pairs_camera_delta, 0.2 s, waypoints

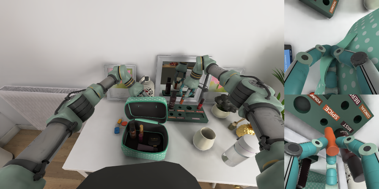R 281 12 743, -19 76 62, -97 -5 -24, 15, tips 0 -15 147, 14 8 147, -14 7 147. L 34 47 679, 62 69 37, 60 -12 -79, 0, tips 0 5 148, 5 -4 148, -9 -7 149. Base. Camera 1390, 0 -75 -66

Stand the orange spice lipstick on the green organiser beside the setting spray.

R: position x=+1 y=+17 z=+21 rotation rx=+0.4 ry=+0.9 rz=+0.4 grip=-15 thumb thumb_x=+0 thumb_y=+17 thumb_z=-9 index index_x=-23 index_y=-13 index_z=-15 middle middle_x=+22 middle_y=-12 middle_z=-14 | L: position x=+0 y=+0 z=+0 rotation rx=+0.1 ry=+0.1 rz=-0.1 grip=+44 thumb thumb_x=+0 thumb_y=-30 thumb_z=-21 index index_x=-35 index_y=+21 index_z=-33 middle middle_x=+36 middle_y=+22 middle_z=-32 | base forward=+0 left=+0 turn_left=+0.0
